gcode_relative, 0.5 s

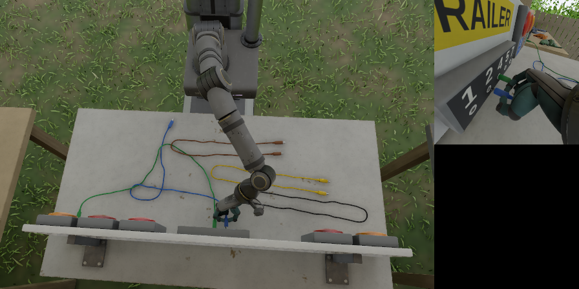R 675 96 56, 56 1 -83, 1 -100 0, 2, tips 16 27 90, 17 47 92, 5 38 52. Base. Camera 788 113 1120, -33 -6 -94, -7 100 -4

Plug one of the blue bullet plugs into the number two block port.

G91 G1 X2.5 Y2.5 Z3.4 A0.0 B0.0 C0.0 S0.0
M100 (thumb) -0.2 3.5 -2.0
M100 (index) 0.4 -3.4 -1.8
